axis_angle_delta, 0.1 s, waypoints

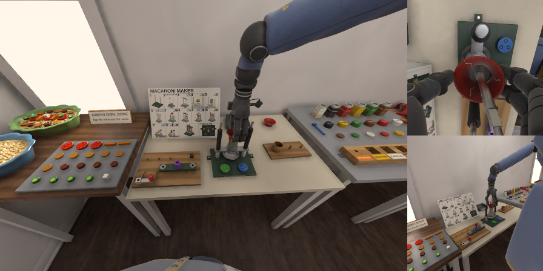R 627 -68 180, 0 1 -100, -98 -19 -1, 64, tips 0 -44 176, 15 43 178, -15 43 178. Head 8 42. Camera 139 8 586, 74 10 -67, 14 -99 0

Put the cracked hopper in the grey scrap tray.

position: 0.0 0.0 0.8; rotation: -0.42 -0.83 0.37 0.1; gripper: 5.1; thumb: 0.0 0.9 -0.1; index: 0.0 -0.6 -0.1; middle: 0.0 -0.6 -0.1
head: -0.9 -0.1
